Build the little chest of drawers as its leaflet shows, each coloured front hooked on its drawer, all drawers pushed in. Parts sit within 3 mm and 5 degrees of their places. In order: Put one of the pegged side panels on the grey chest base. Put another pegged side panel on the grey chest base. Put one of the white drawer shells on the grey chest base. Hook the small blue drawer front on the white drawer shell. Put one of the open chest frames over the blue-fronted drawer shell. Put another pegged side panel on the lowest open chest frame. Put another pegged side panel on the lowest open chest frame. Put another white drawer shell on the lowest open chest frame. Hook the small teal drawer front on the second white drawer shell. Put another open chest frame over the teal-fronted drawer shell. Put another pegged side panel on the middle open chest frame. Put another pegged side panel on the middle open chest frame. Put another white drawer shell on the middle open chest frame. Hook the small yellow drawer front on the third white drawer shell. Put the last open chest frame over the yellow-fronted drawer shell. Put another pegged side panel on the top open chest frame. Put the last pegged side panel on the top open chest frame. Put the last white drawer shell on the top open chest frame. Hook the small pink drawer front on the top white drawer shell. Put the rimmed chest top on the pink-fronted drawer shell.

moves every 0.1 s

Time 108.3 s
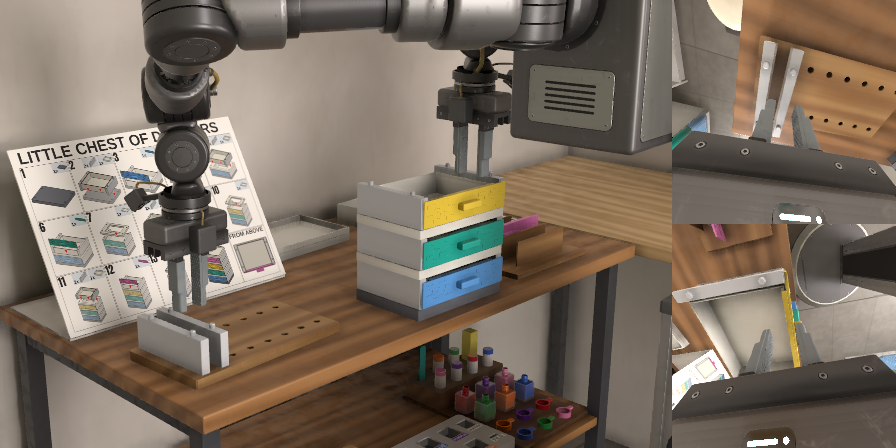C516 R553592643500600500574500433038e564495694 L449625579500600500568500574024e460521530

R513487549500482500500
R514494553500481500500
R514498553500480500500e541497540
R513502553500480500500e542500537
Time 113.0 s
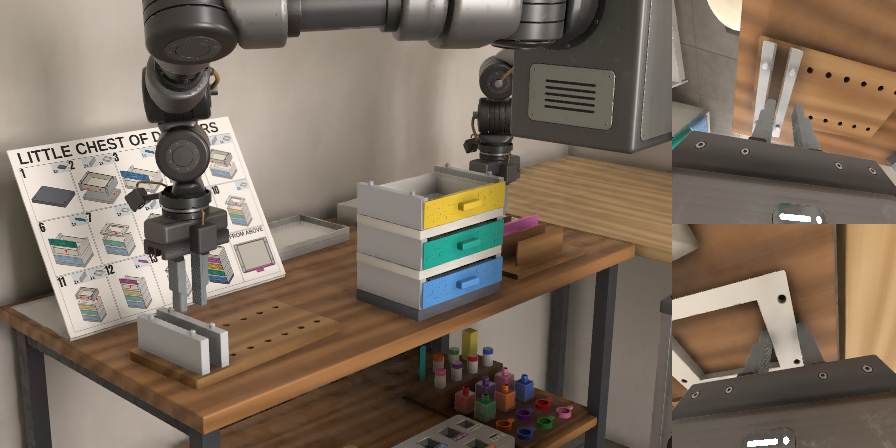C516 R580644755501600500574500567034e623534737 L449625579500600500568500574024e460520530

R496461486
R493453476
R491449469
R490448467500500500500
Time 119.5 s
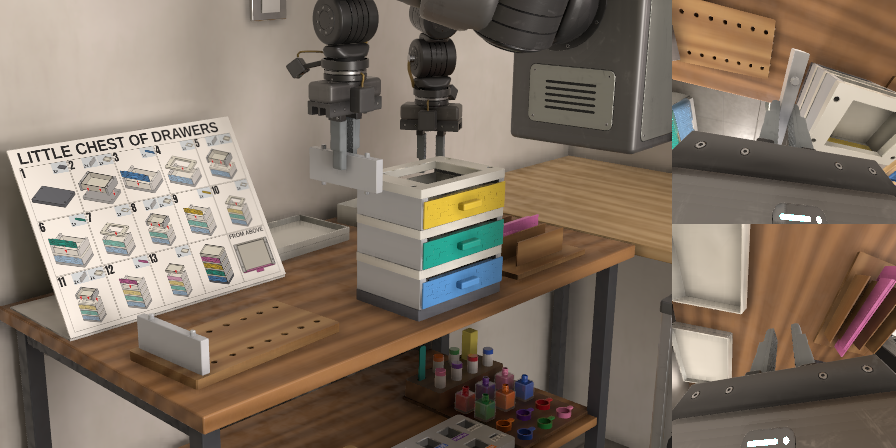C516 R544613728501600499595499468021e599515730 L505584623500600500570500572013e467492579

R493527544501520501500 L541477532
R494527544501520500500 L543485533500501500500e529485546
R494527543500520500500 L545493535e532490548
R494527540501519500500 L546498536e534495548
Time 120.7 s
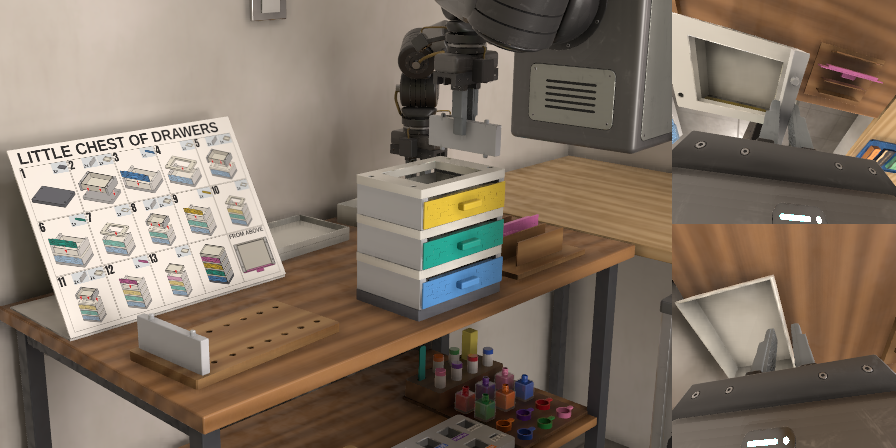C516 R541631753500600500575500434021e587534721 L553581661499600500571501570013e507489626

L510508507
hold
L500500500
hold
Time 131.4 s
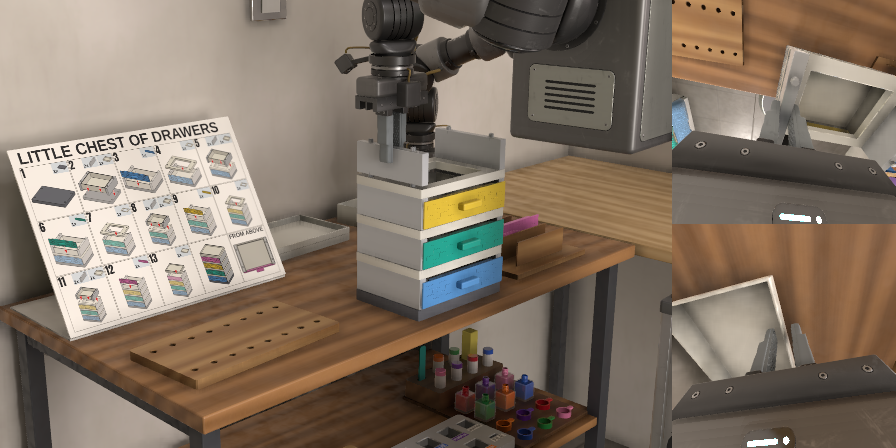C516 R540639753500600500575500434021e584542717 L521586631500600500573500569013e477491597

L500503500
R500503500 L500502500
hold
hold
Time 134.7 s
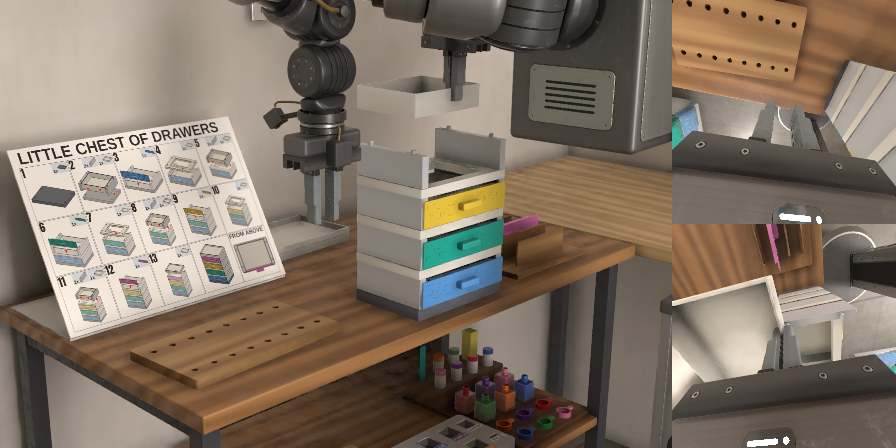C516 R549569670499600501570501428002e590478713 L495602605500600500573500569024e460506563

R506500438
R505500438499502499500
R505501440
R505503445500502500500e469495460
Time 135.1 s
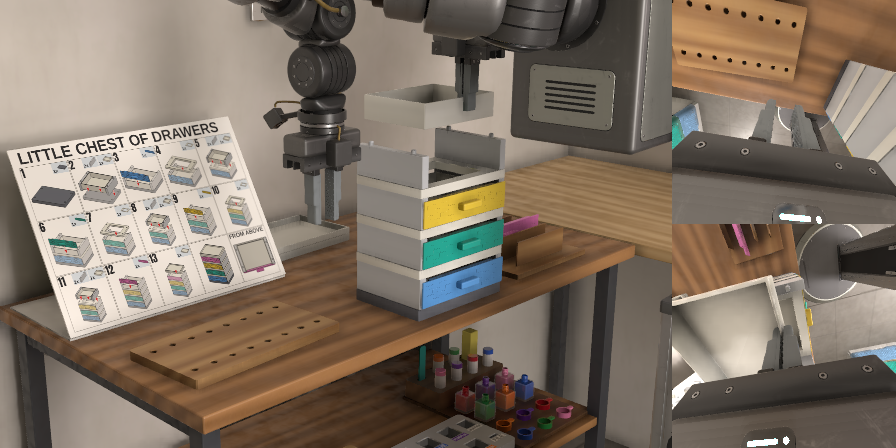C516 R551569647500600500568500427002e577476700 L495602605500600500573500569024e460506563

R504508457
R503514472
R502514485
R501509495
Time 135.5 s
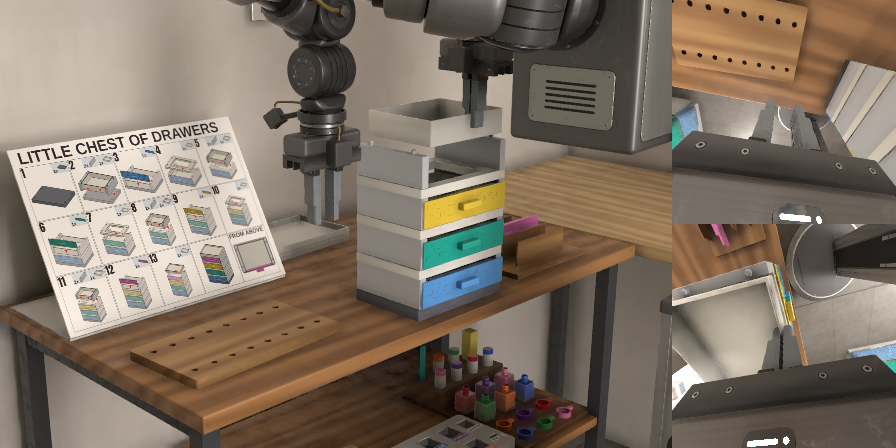C516 R553573636500600500567500426002e569478690 L495602605500600500573500569024e460506563

hold
hold
hold
R500502500500499500500
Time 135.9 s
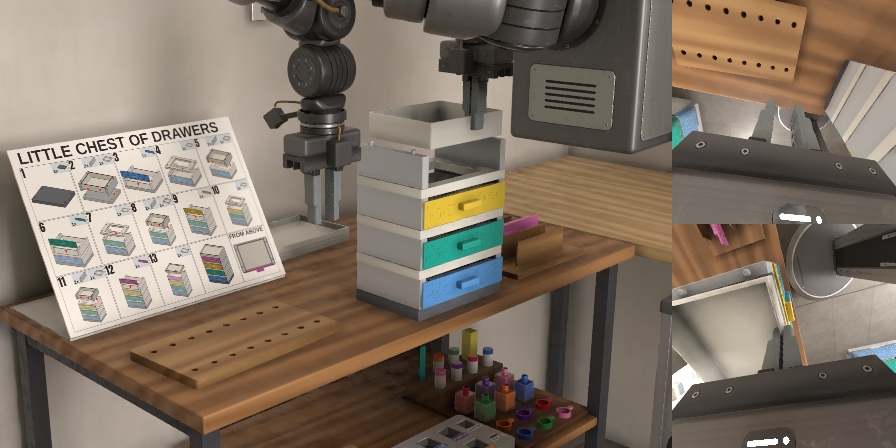C516 R553574636500600500567500426002e568478690 L495602605500600500573500569024e460506563

R500505500500498500500
R500511501500498500500
R500517500
R500521500
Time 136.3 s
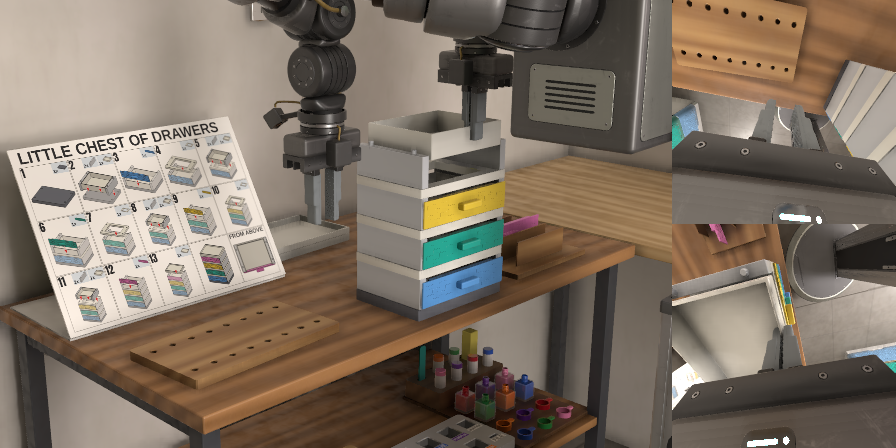C516 R553579636500600500569500427002e567482690 L495602605500600500573500569024e460506563

R501522500
R501521500
R500518500
R500513500
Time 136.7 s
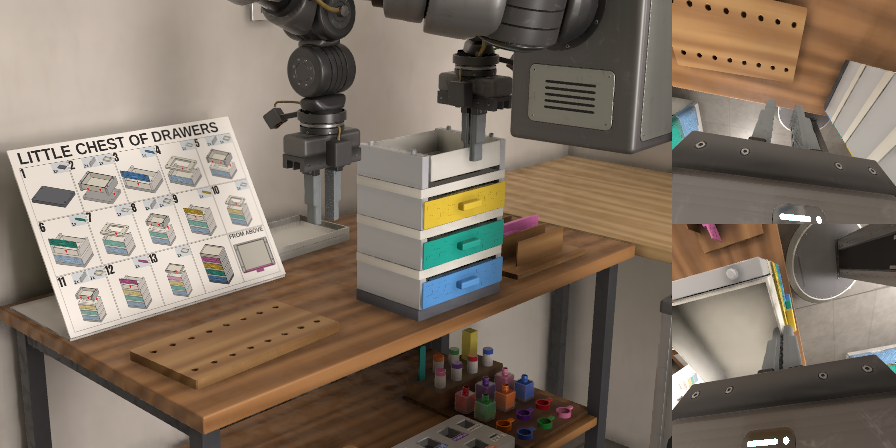C516 R553587636500600500569500427002e563489690 L495602605500600500573500569024e460506563

R500508500
R500504500
R500502500
hold
hold
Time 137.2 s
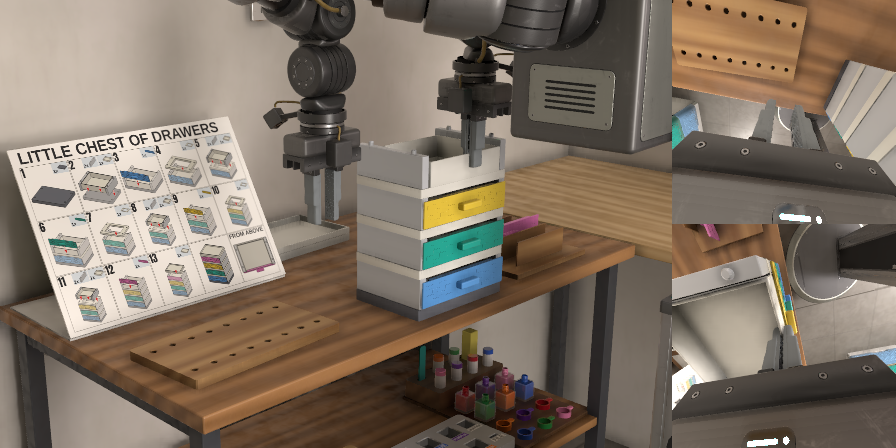C516 R552589636500600500569500427002e562491690 L495602605500600500573500569024e460506563

R501500500500500500519
hold
hold
hold
R500500500
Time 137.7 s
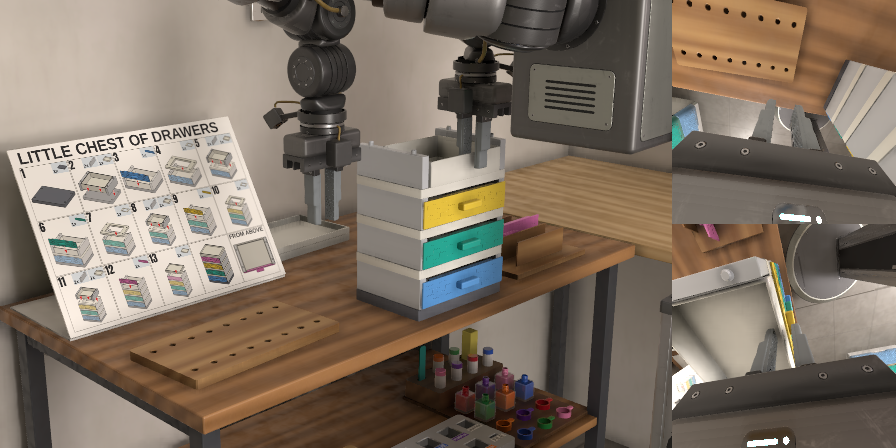C516 R553589636500600500569500427021e562491690 L495602605500600500573500569024e460506563

hold
R500498500
R500488500
R501477503
R505468512
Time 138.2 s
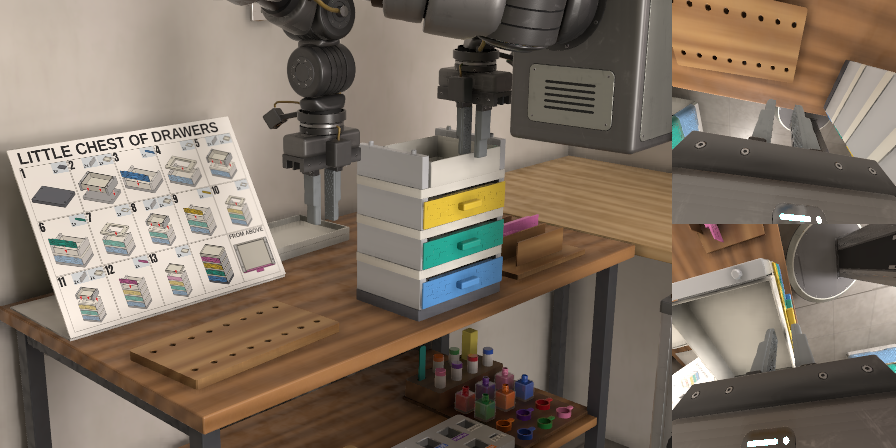C516 R553583637500600500569500427021e564487690 L495602605500600500573500569024e460506563

R511466523e529470521
R516473537e537476532
R520484547e541486540
R523494552
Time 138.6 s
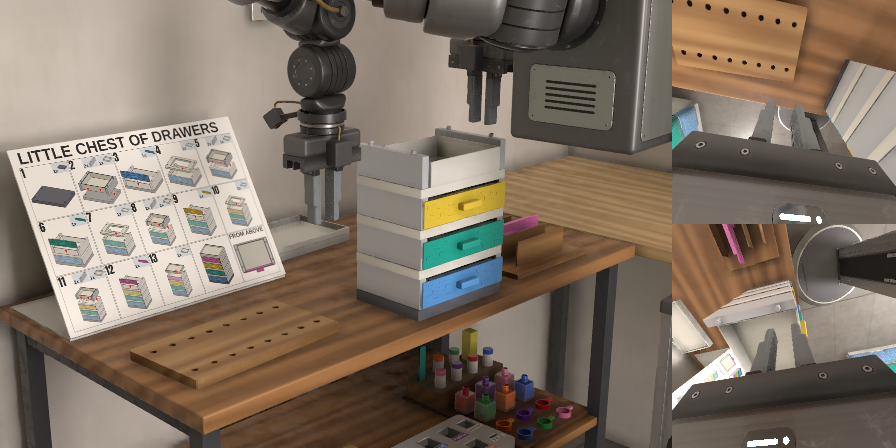C516 R559574652500600500569500427021e577479702 L495602605500600500573500569024e460506563

R522501552
R521514549
R519526544500499499500
R517536538
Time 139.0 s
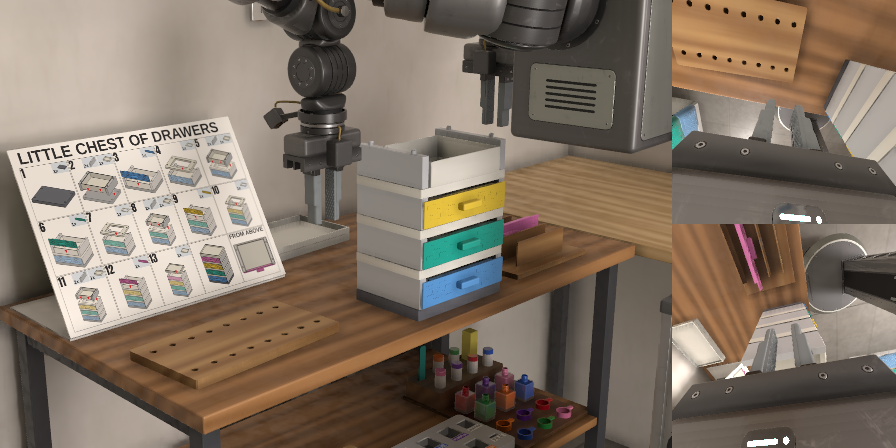C516 R567580670500600499569499428021e592484718 L495602605500600500573500569024e460506563

R514541535
R514544534e521537524
R515543533
R515543534501500501500
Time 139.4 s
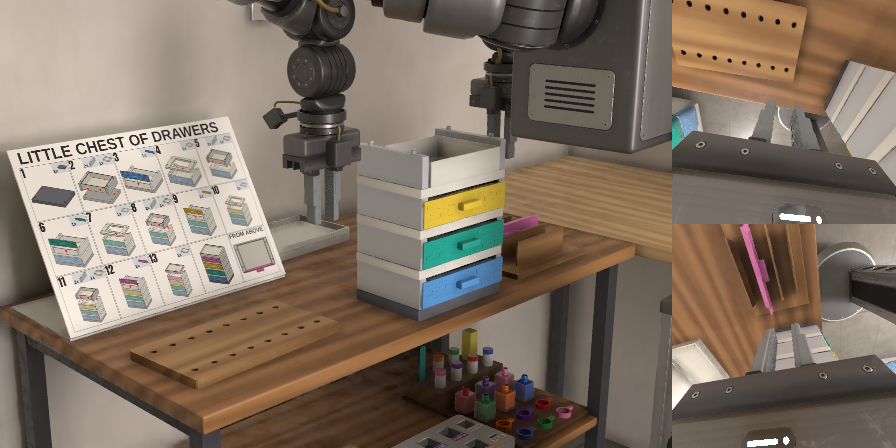C516 R572597684501600499569499428021e601499728 L495602605500600500573500569024e460506563

R515543533
R514544534
R514544533
R513541531
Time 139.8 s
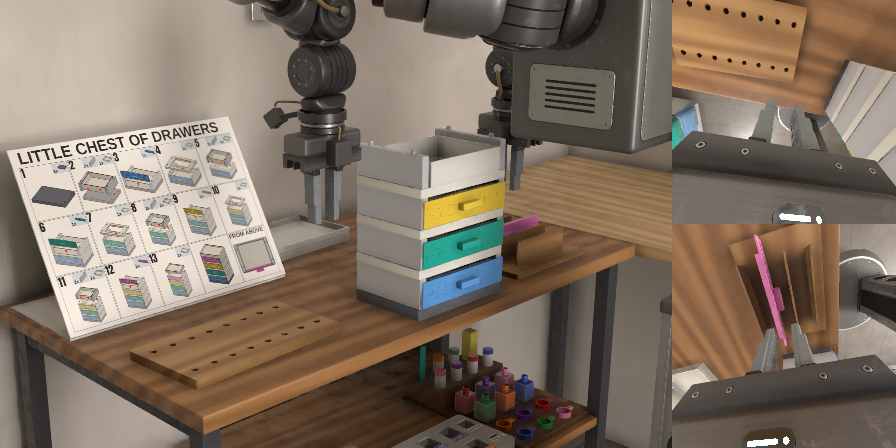C516 R577614697500600500570500428021e612514735 L495602605500600500573500569024e460506563

R511536526e522523507
R509529520
R505522513
R502512506
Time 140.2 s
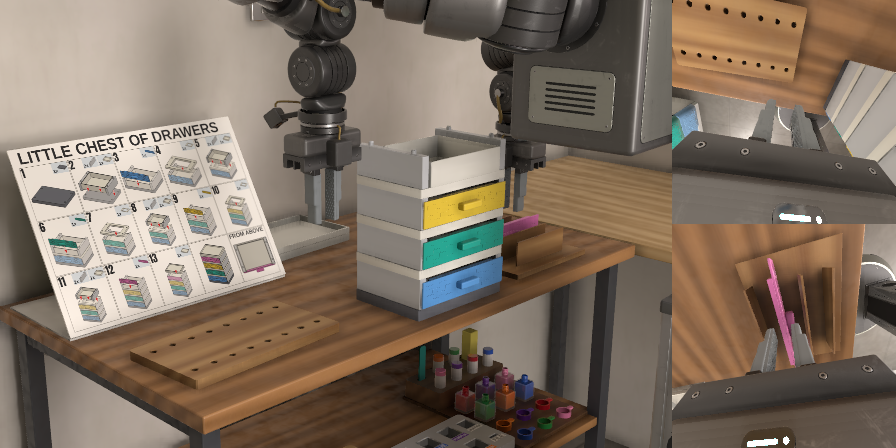C516 R580625704500600500569500428021e619522737 L495602605500600500573500569024e460506563

R501505502
hold
hold
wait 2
R500505500
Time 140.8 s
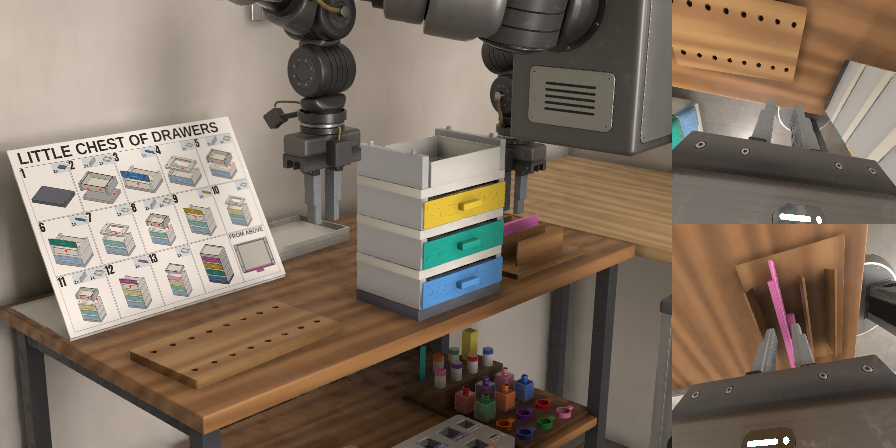C516 R580626704500600500569500428021e620523737 L495602605500600500573500569024e460506563

R500511500
R500516500
R500517500
R500515500
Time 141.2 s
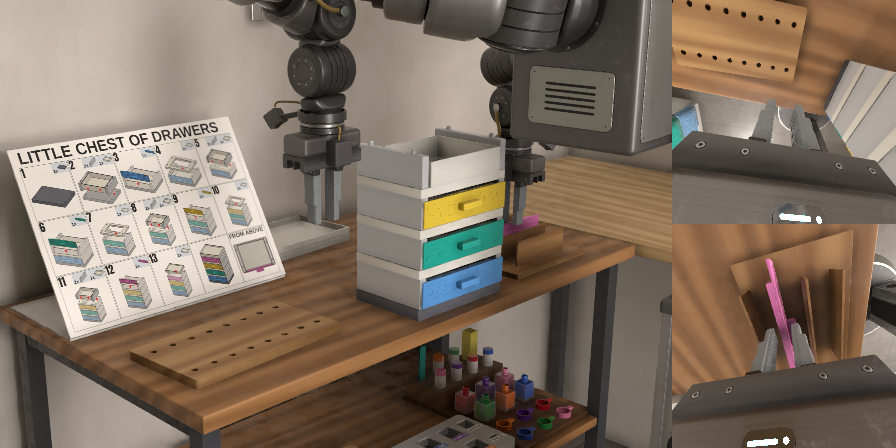C516 R580632704500600500569500428021e619527737 L495602605500600500573500569024e460506563

R500511500
R500506500
hold
hold
hold
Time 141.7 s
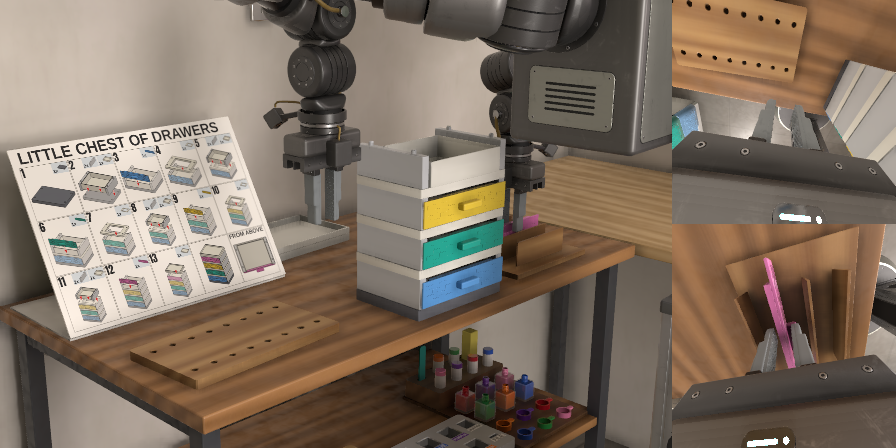C516 R580634704500600500569500428021e619530737 L495602605500600500573500569024e460506563

R500500500500499500479
hold
hold
hold
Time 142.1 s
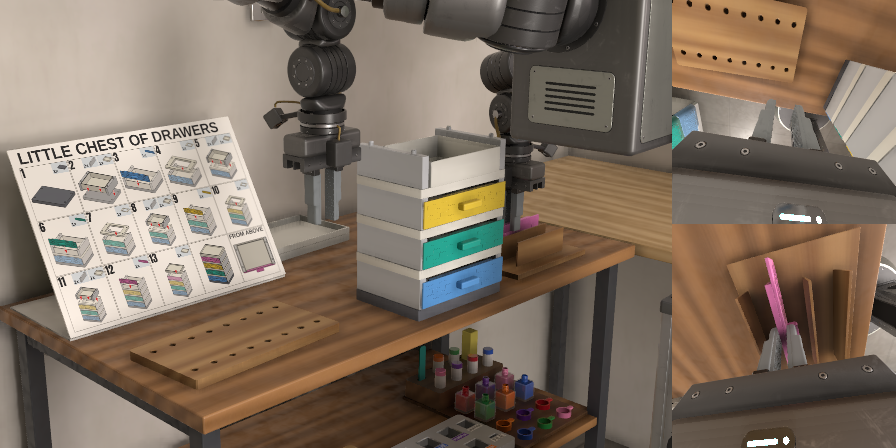C516 R580634704500600500570500429010e619530737 L495602605500600500573500569024e460506563

R500493500
R500481500
R499466499
R499454497e501465502
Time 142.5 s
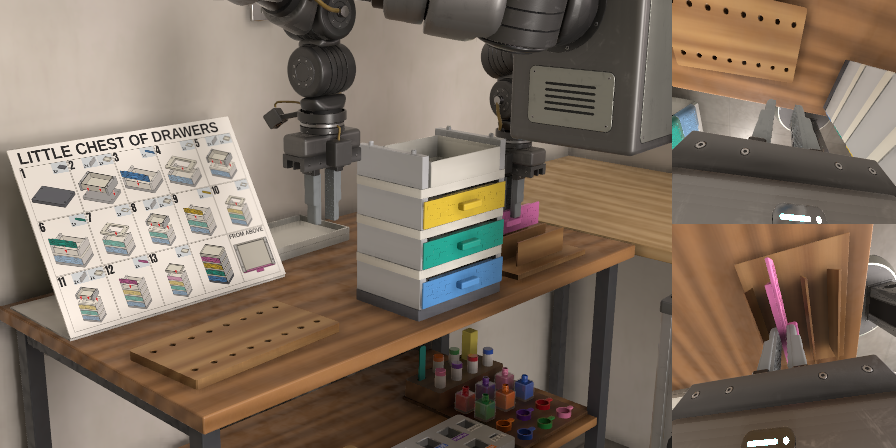C516 R580626704499600500570500429009e620525737 L495602605500600500573500569024e460506563

R498447494
R497444490
R495443487500501499500
R494443486
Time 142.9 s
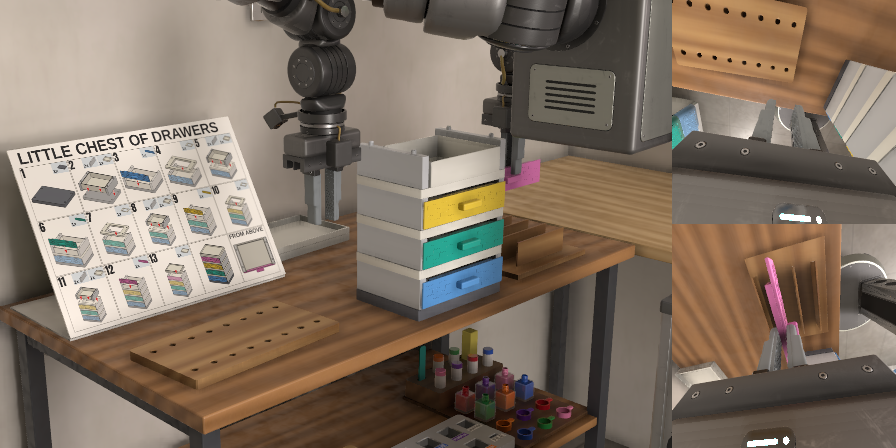C516 R579604700500600500570500428009e620510737 L495602605500600500573500569024e460506563

R493442485e494453491
R494443484e496452489
R494443484e499452487
R494444484e502456486
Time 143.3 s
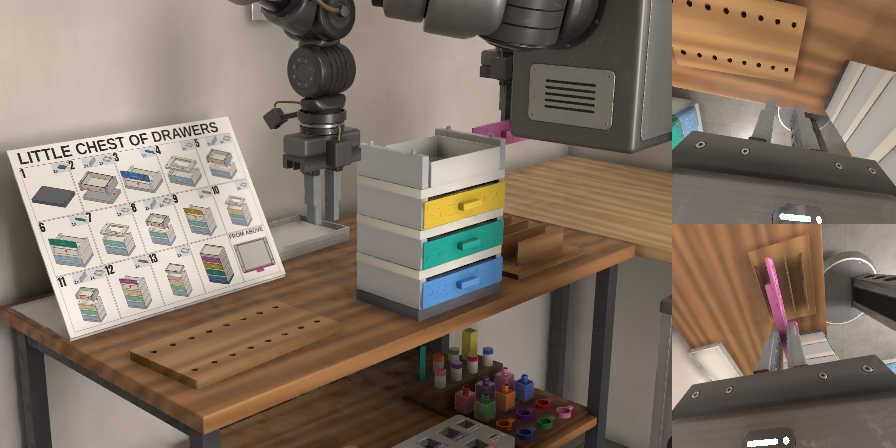C516 R577581694500600500569500428009e618491733 L495602605500600500573500569024e460506563

R491448480e497459483
R488457471e486463480
R484471460500501500500
R480486451
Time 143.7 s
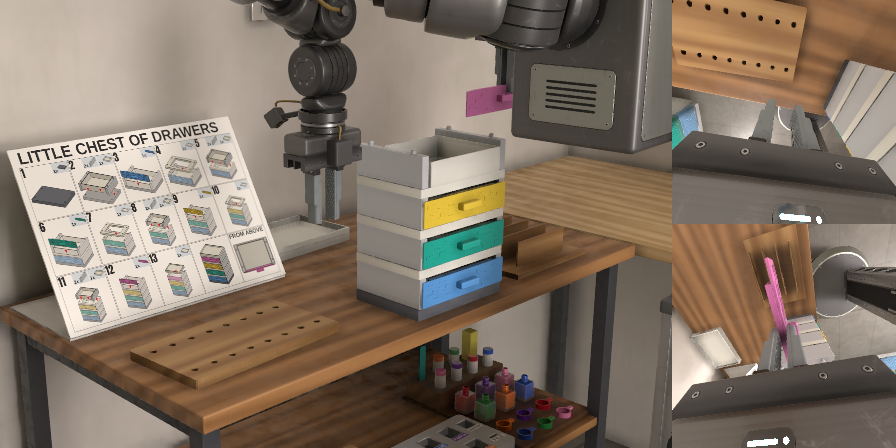C516 R572566682500600501569501427009e614477725 L495602605500600500573500569024e460505563

R477496446499501500500
R477500445 L499500500
R477500445499501500500e449492463
R478500445e451492459
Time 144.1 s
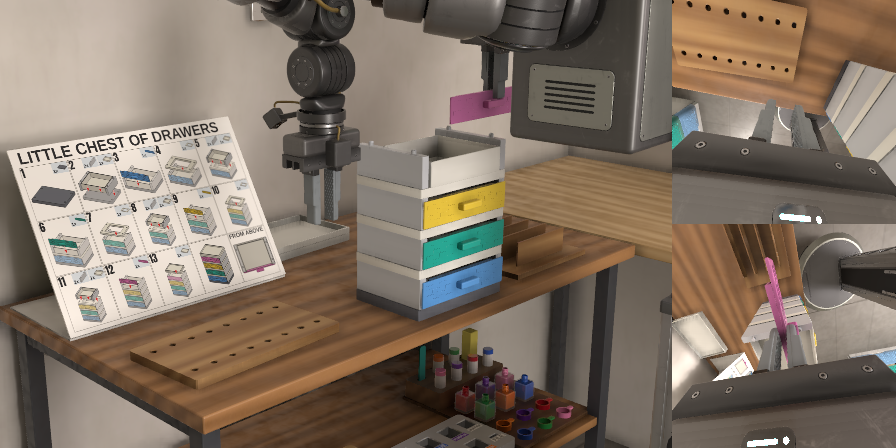C516 R563566661500600500568500427009e593473712 L495602605500600500573500569024e460506563

R478500445e455494457
R478500445499501500500e458497455
R480506450
R484516460
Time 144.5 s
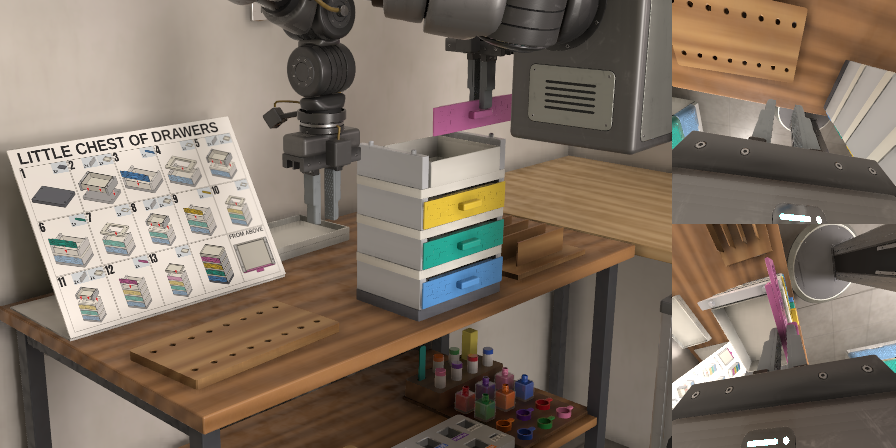C516 R555567640501600500567500426009e576471695 L495602605500600500573500569024e460505563

R490525474
R495527488
R499521498500500501500
hold
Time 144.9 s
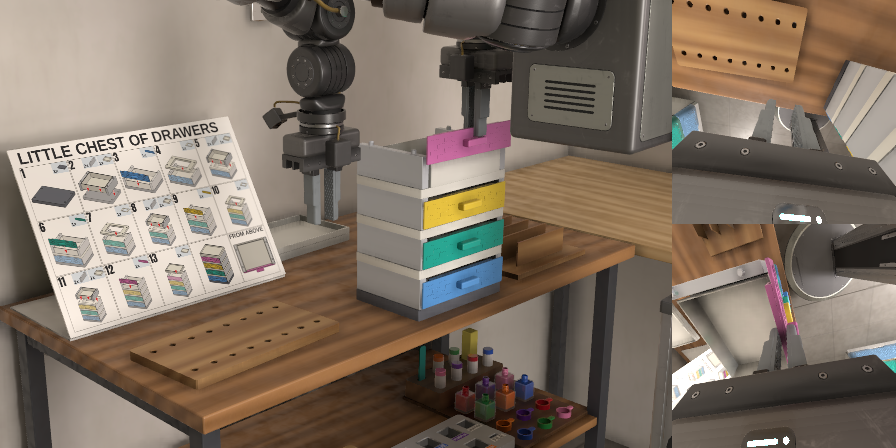C516 R553577635500600500567500426009e567479688 L495602605500600500573500569024e460506563

hold
hold
hold
R498501502500499500500
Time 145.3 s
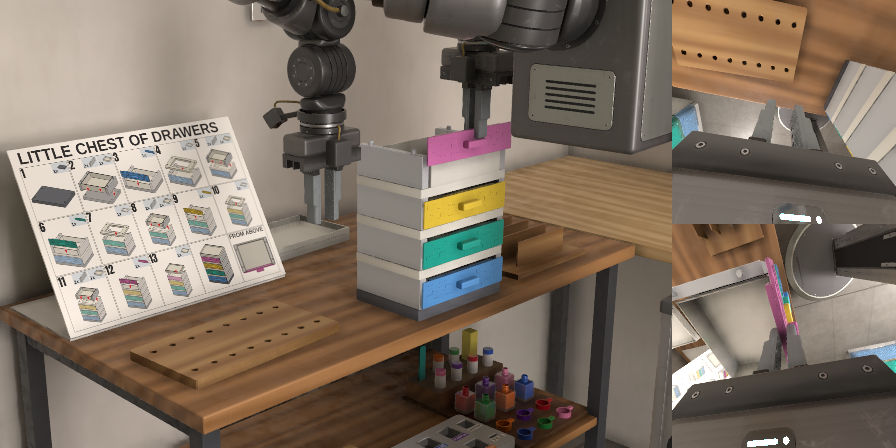C516 R553577635500600500567500426009e567479688 L495602605500600500573500569024e460506563

R497503503500498500500
R497505504
R498505502
R499508501
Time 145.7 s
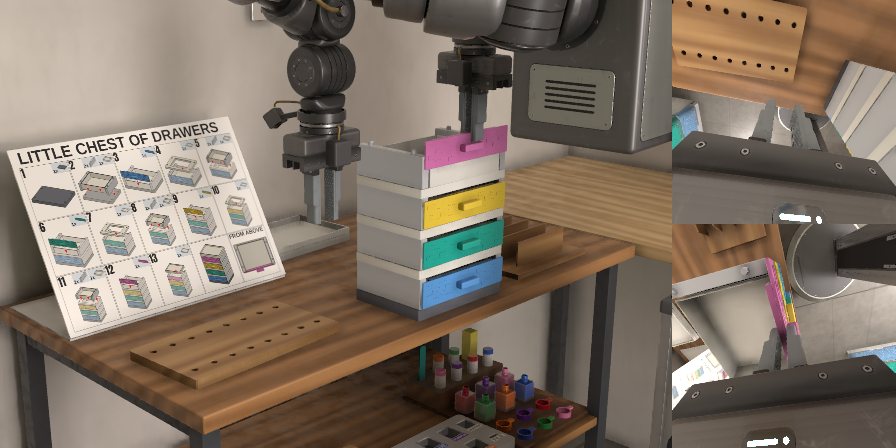C516 R552578636500600500568500427009e567481689 L495602605500600500573500569024e460506563

R500512500
R501514500
R501513500
R500510500
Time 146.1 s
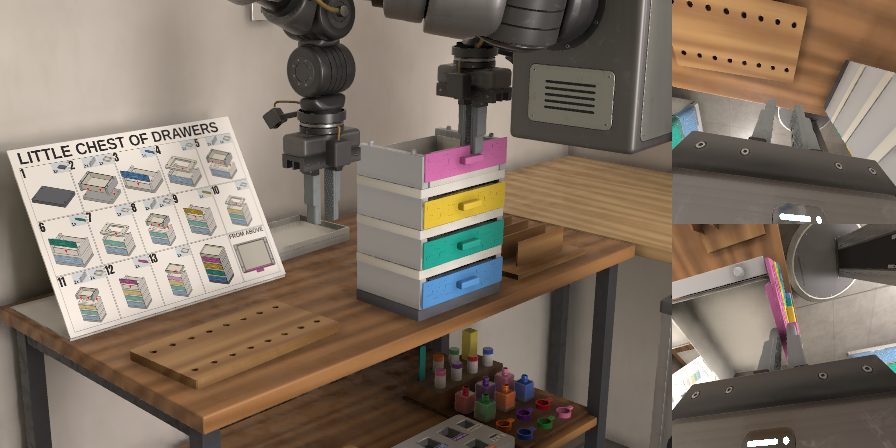C516 R552584636500600500569500427009e565485689 L495602605500600500573500569024e460506563

R500506500
R500503500
hold
R501501500
hold
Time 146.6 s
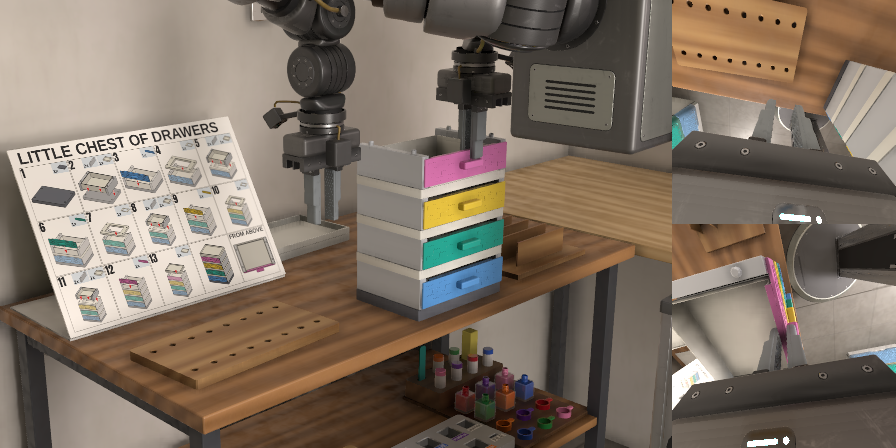C516 R552585637500600500569500427009e564486689 L495602605500600500573500569024e460506563

hold
hold
R500500500500500500512
hold
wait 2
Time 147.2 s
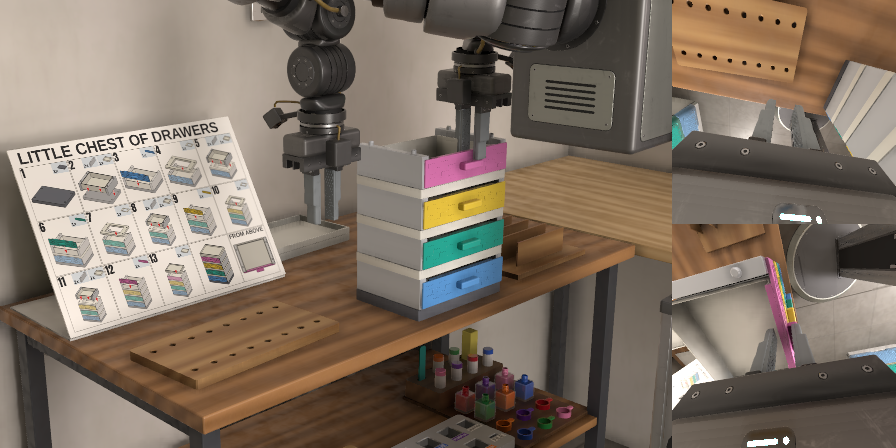C516 R552585637500600500569500427021e564486689 L495602605500600500573500569024e460506563

R500493501 L500502504500503500500
R500481502 L499507512500509500500
R498474513500501500500 L498512520500513500500
R496474531500502500497e527478523 L497514524500516500500
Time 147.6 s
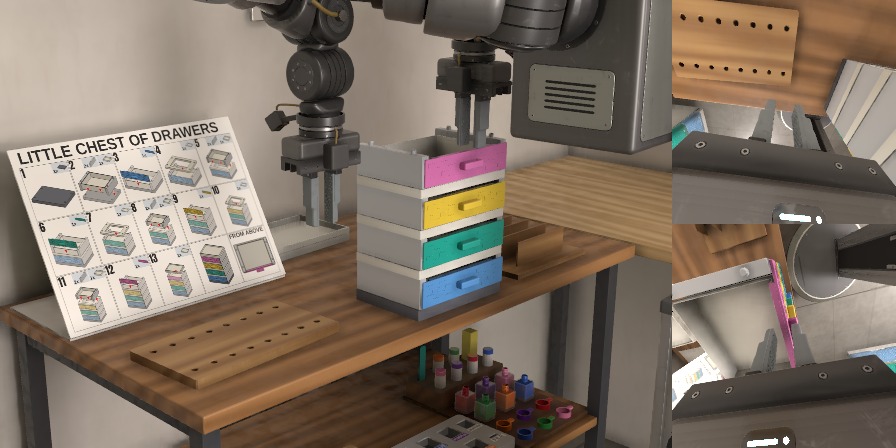C516 R552579638500600500568500427021e567482691 L494604609500600500579500561024e461507567

R494481548500503500500e533484533 L497514524500516500500
R493488557500504500500 L497512522500515501500
R492494559500504500500 L498509515500510501500
R492497559500504500500 L499504508
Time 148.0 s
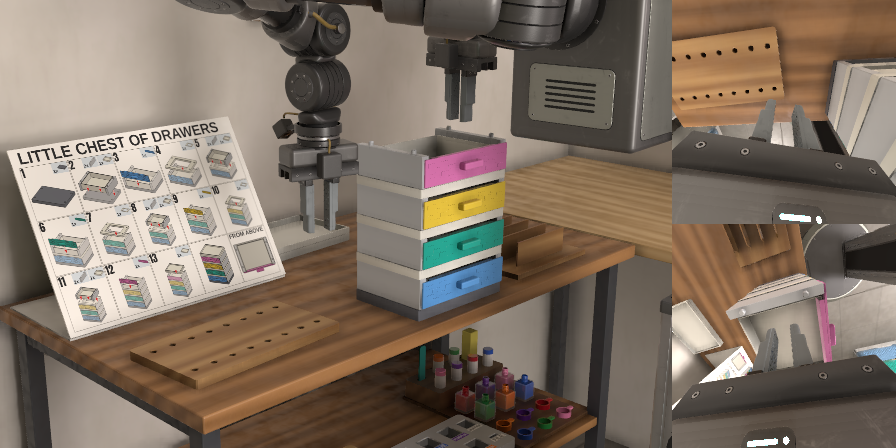C516 R549574658500600500565500424018e580478705 L493609617500600500589500545024e462511574

R492499559500504500500
R492500559501504500500
R492506558501504500500e522507520
R492516555501504500500e516512517
